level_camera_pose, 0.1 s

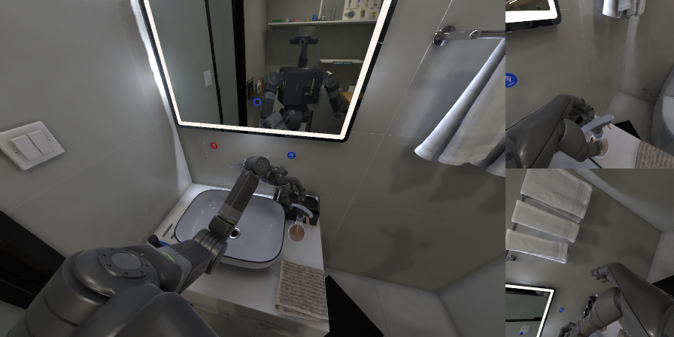R 520 313 19, -50 -9 86, 78 39 50, 96, tips 15 -12 123, 21 106 124, 4 106 125, -13 107 122, -28 104 102. L 163 500 450, 32 86 -40, -78 0 -62, 46, tips 15 -17 124, 24 -77 125, 7 -77 126, -10 -41 66, -22 -39 59. Base. Head 35 36. Camera 1440, -1 60 80, 100 1 0
R630578255450491586578539550096t500500500i500500500m500500500r500500500l500500500 L541625362532586460422500438046t500500500i500500500m500500500r500500500l500500500 B500500500 E500500

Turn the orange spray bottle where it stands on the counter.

L542625364532586460422500438045 E499500
